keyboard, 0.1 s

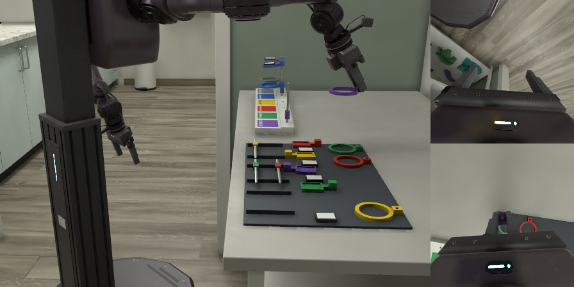R 385 299 1318, 50 86 9, 16 1 -99, 17. L -340 667 1772, 22 96 19, -66 0 75, 110. Base. Camera 1305, 0 33 94, 100 1 0

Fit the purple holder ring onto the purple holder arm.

R> a3 r2 w6 e1 x17
